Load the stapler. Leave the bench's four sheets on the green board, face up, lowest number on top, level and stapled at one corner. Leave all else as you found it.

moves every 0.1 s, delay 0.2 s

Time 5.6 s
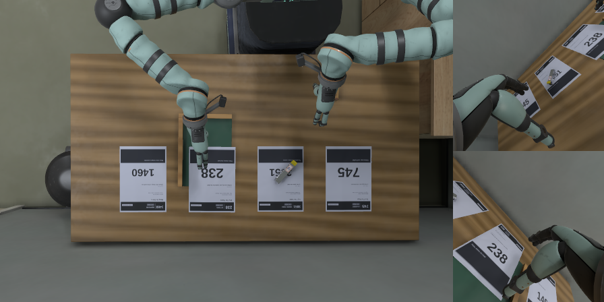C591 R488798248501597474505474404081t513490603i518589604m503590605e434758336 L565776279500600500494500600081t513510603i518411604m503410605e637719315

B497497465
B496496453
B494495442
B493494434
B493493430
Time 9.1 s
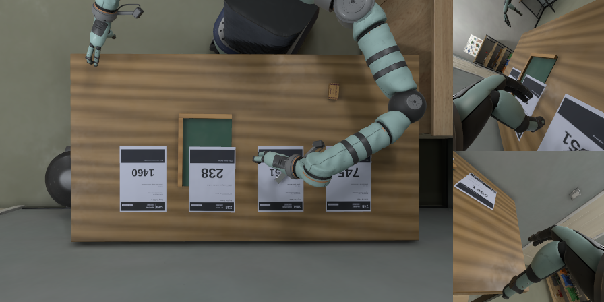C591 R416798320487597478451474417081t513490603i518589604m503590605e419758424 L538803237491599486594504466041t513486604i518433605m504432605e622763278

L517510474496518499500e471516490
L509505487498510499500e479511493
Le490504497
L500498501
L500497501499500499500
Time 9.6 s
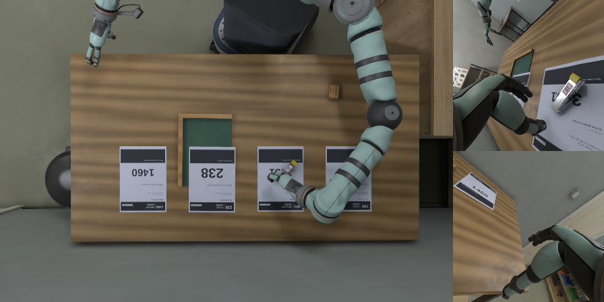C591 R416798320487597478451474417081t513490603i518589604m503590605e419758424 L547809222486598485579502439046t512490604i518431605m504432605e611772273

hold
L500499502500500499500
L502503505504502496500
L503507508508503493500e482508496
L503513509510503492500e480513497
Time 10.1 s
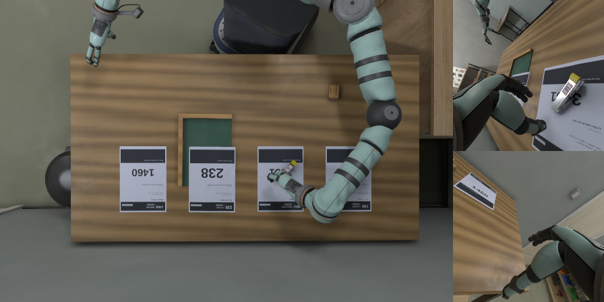C591 R416798320487597478451474417081t513490603i518589604m503590605e419758424 L547809223488598485579500439046t512490604i518431605m504432605e610772273

L503517509509502492500e481514496
L502518506506502495500e485516499
L502517504502501498500e491518499
L502516502e494516500
L501515502e494514499
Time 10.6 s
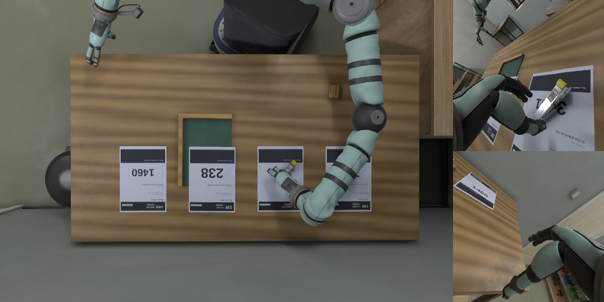C591 R416798320487597478451474417081t513490603i518589604m503590605e419758424 L548818227499600500576500435046t512490604i518431605m504432605e603778271

L500508501500500500500e494509500
hold
hold
L501498502
hold
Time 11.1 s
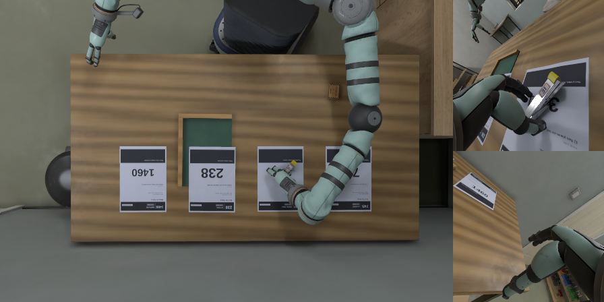C591 R416798320487597478451474417081t513490603i518589604m503590605e419758424 L548823227500600500576500435046t512490604i518431605m504432605e602784271

Lt500496500i500503500m500502500
Lt500494500i500505500m500505500
Li500505500
Lt500496500i500505500m500504500
Lt500496500i500505500m500504500
Li500505500m500504500
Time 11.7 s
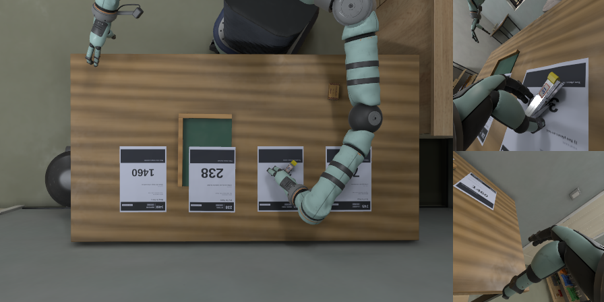C591 R416798320487597478451474417081t513490603i518589604m503590605e419758424 L549823227500600500576500435038t512486604i518435605m504436605e602784271

Lt500497500i500505500m500504500
Lt500497500i500505500m500504500
Lt500497500i500505500m500504500
Lt500497500i500505500m500504500
Lt500497500i500505500m500504500
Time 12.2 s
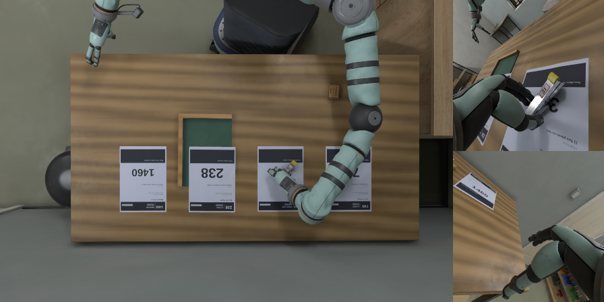C591 R416798320487597478451474417081t513490603i518589604m503590605e419758424 L549823227500600500576500435027t513481604i518443605m504441605e602784271

Lt500496500i500505500m500504500
Li500505500m500504500
Lt500496500i500506500m500504500
Lt500501500i500500499m500504500
Li500500499m500504500
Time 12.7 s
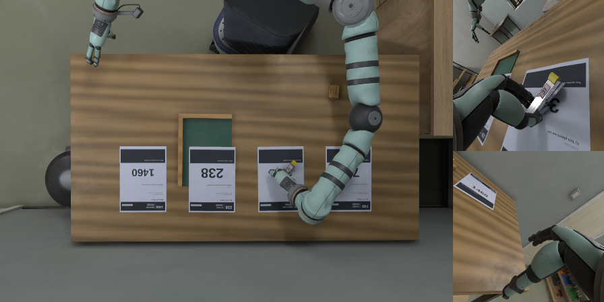C591 R416798320487597478451474417081t513490603i518589604m503590605e419758424 L549823227500600500576500435017t513478604i518449606m504447605e602784271

Lt500498500i500503499m500499500
Lt501487497i499510498m500502499
Lt502477493i499516495m500505498
Lt503472489i499519492m500508496
Li499519491
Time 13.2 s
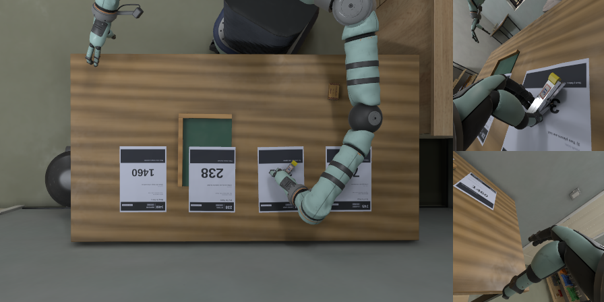C591 R416798320487597478451474417081t513490603i518589604m503590605e419758424 L549823227500600500576500435015t513478605i518451606m504450605e602784271

Lt503473489i499519491m500508496
Li501520491
hold
hold
L502499505
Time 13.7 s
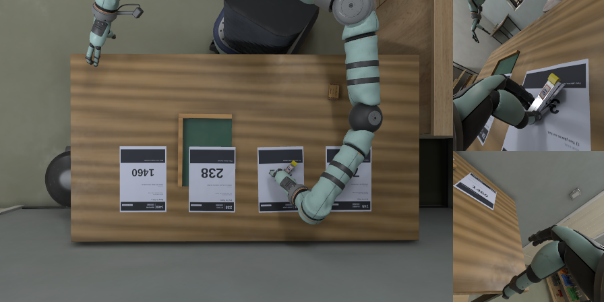C591 R416798320487597478451474417081t513490603i518589604m503590605e419758424 L549823227500600500576500435011t513475604i518453606m503451604e602783271

L503499510
L503499513
L504498516
L505499521
L505499526
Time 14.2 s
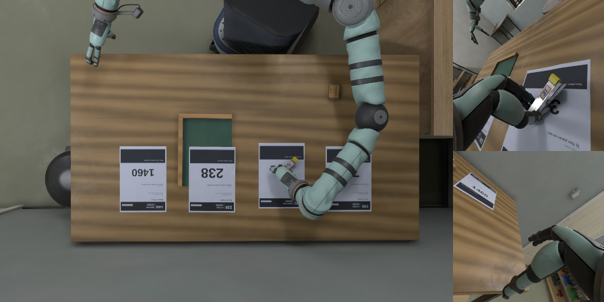C591 R416798320487597478451474417081t513490603i518589604m503590605e419758424 L549823231500600499576500435011t512476604i518453606m503452604e606784272

L506499529
L506499529
L506499529t503473489m501506497
L506499529
L506499529
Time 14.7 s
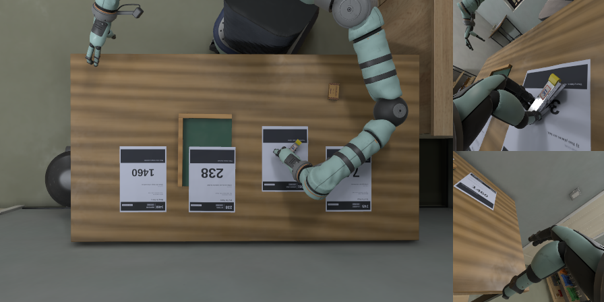C591 R416798321487597478451474417081t513490603i518589604m503590605e419758424 L552823245500600499576499435011t512476604i518453606m503452604e620784276

L506499529
L506499529
L506499529
L506499529
L506499528
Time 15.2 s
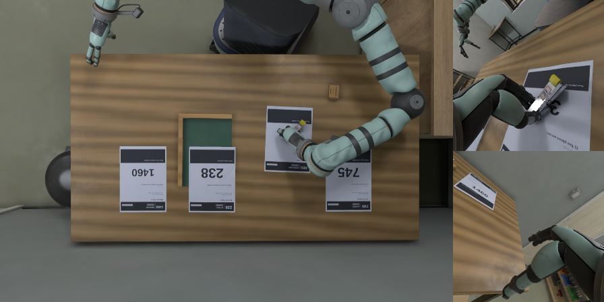C591 R416798320487597478451474417081t513490603i518589604m503590605e419758424 L555823261500600499576499435011t512475604i518453606m503451604e631782282

L506499528
L506499529
L506499527
L505499523
L503499514
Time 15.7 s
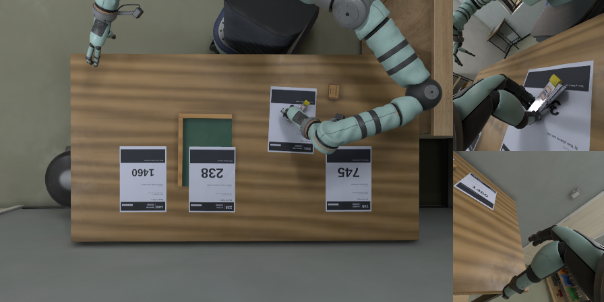C591 R416798320487597478451474417081t513490603i518589604m503590605e419758423 L558823276500600499576499435011t512475604i518453606m503451604e640778287

hold
hold
hold
hold
hold
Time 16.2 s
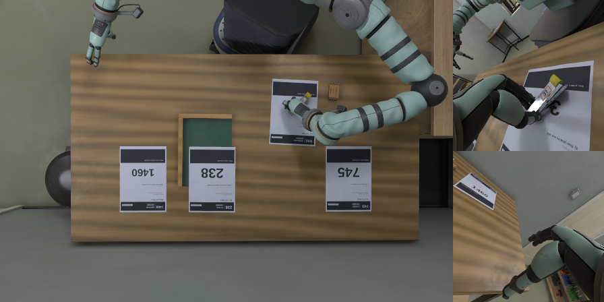C591 R416798320487597478451474417081t513490603i518589604m503590605e419758423 L559823281500600500576500435011t512475604i518453606m504451604e643776290

L501498501t504473489i498520490m500506498
hold
hold
hold
hold
R515500499501495500500t500502501i500498501m500497500
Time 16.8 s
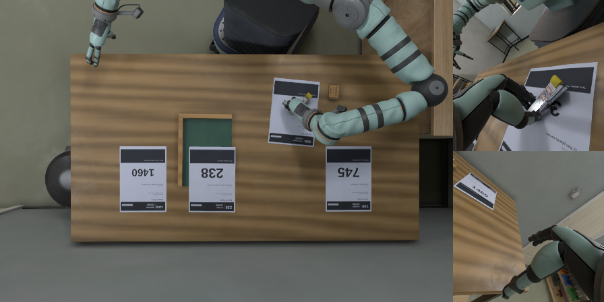C591 R416798320487597478451474417081t513490603i518589604m503590605e419758423 L559823281500600500576500435011t512475604i519453606m503451605e643776290

R531502496502489501500t500508501i500492501m500492500
R543503494502484501500t500511501i500489501m500488500
R550504493502481501500t500512500i500488500m500488500 Lt506473489i497520490
R552505493503480501500t500506500i500496500m500497500
R552505493503480501500t500511500i500494500m500497500
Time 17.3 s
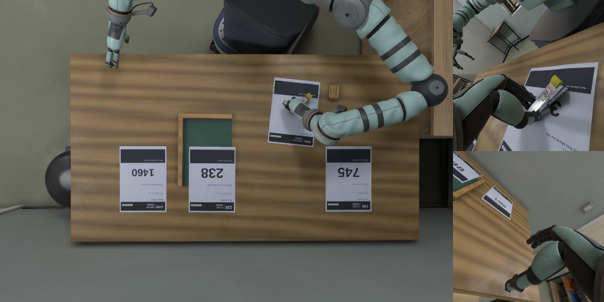C591 R431800318490597478468476408069t513499605i518579606m503580605e418759421 L559823281500600500576500435011t512475604i519453606m503451605e643776290

R553504493503480500500t500503500i500498500m500498500
R553504493503480500500t500503500i500496500m500495500
R552505493503481501500t500506500i500497500m500498500
R552505493503481501500t501520497i500488499m500494499e501510458
R552505493503480500500t500503500i500498500m500498500
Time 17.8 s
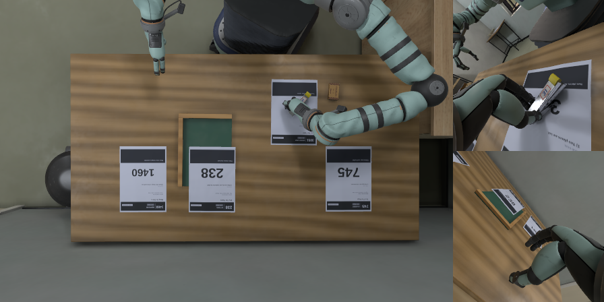C591 R460803314495598481505481402054t513507605i518573605m503574605e415766406 L559823281500600500576500435011t513476604i518453606m503451605e643776290

R552504493503480500500t500493500i500503500
R552504494503481501500i500506500
R552504494502481501500
R552505493502480500500
R552505493503480500500t500499500
